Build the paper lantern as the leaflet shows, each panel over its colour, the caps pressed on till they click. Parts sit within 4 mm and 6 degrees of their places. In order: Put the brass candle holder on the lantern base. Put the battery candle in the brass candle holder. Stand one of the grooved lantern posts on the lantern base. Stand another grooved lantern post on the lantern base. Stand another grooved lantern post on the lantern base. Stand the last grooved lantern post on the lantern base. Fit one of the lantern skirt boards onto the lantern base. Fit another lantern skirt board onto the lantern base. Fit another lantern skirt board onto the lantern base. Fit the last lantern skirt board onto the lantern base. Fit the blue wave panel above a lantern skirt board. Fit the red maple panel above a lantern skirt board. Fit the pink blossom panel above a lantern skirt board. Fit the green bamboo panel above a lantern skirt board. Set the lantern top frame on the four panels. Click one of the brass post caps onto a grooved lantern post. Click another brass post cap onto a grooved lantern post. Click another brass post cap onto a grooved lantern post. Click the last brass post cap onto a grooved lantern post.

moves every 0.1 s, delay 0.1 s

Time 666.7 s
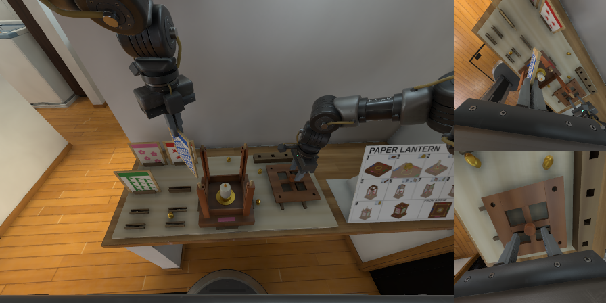C548 R568646347500600500495500600044e608544316 L469573332500600500584500555004e412490303 E500548

L522473491500534500500
L516490493499526500500
L509507496499515499500
L504516499500507499500
L499515500
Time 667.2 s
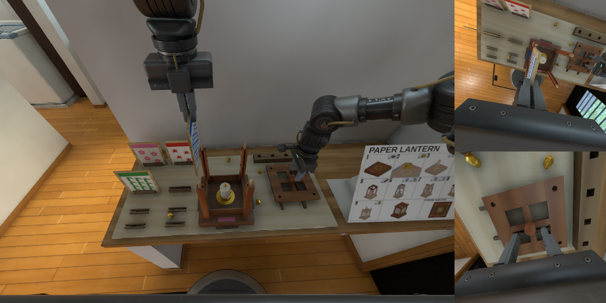C548 R568646347500600500495500600044e608544316 L479561328499600500600501505004e421481296 E500548

L498509500500501500500
hold
hold
hold
hold
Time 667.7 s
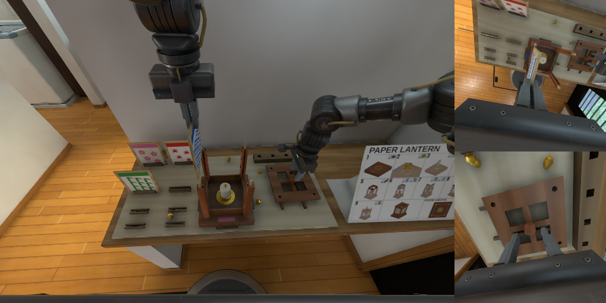C548 R568646347500600500495500600044e608544316 L480565327500600500600500503004e421483299 E500548

hold
L499501500
L499501500
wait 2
L499506501
L500511501
L500515501
L499516501
